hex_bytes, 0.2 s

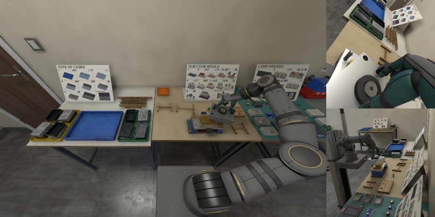R 354 469 425, 0 100 -1, -93 0 37, 39, tips 14 4 107, 13 76 107, 5 36 63. Base. Head 0 48. Camera 675, 0 74 67, 100 0 0

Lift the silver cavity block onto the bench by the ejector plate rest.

7A77137F08127F6994000800800800800800800800800800800800800800800
